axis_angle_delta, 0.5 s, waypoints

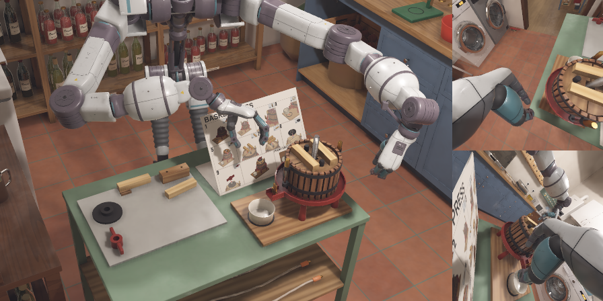R 597 142 237, 36 17 -92, 27 92 28, 64, tips 22 17 153, 29 99 155, 6 104 154. L 820 511 246, -53 -3 -85, -76 47 45, 3, tips 21 -41 153, 24 -76 155, 9 -54 93. Base. Camera 2112 -334 1449, -76 20 -62, 23 97 3

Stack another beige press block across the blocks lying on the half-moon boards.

right position: -1.5 -14.1 -6.4; rotation: 0.37 0.57 -0.73 30.5; gripper: 5.4; thumb: 0.0 0.4 0.0; index: 0.1 -0.6 0.0; middle: 0.0 -0.7 0.0
left position: 0.0 0.0 0.0; gripper: 0.4; thumb: 0.0 0.0 0.0; index: 0.0 0.0 0.0; middle: 0.0 -0.1 -0.1
base: 0.0 0.0 0.0
